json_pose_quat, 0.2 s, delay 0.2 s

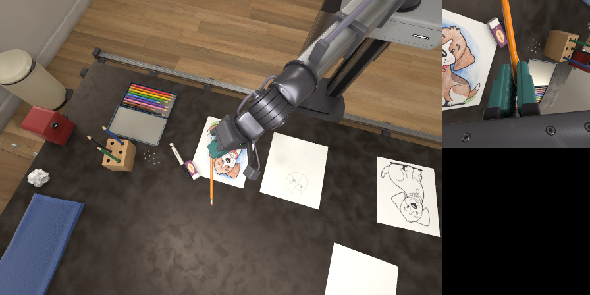R 707 -399 178, 35 -51 -78, 49 -62 62, 7. Camera 881 -337 710, -33 -9 -94, -28 96 1
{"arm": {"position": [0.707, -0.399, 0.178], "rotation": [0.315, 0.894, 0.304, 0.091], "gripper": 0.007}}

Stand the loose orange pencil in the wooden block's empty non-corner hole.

{"arm": {"position": [0.717, -0.477, 0.193], "rotation": [0.389, 0.741, 0.547, 0.017], "gripper": 0.006}}
